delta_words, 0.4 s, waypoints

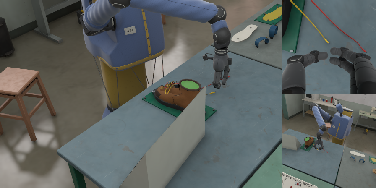R 286 1058 1471, 0 100 0, 44 0 90, 4, tips 0 -14 158, 15 12 159, -15 12 160. Base. Camera 1911, -5 59 80, 100 9 0

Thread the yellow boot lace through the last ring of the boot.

R left 4 down 9 near 5 ccw 3 open 2t500499500i500501500m500501500 B500500500
